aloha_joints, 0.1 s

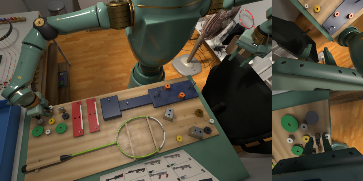R joints 121 99 -131 71 -110 83 37, 296 -703 54, 0 0 -100, -100 -4 0, 30. L joints 141 51 -113 122 148 -104 38, 402 218 303, 0 1 -100, -87 -50 -1, 42. Torso joints 269. Base. Camera 658 -339 733, -46 16 -87, 28 96 3
[2.465, 0.888, -1.976, 2.137, 2.588, -1.811, 0.662, 0.38, 2.119, 1.719, -2.292, 1.239, -1.921, 1.443, 0.640, 0.27, 0.269, 0.000, 0.000, 0.000]

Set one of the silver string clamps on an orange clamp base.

[2.465, 0.889, -1.976, 2.137, 2.587, -1.811, 0.662, 0.38, 2.119, 1.720, -2.292, 1.242, -1.923, 1.444, 0.643, 0.00, 0.269, 0.000, 0.000, 0.000]
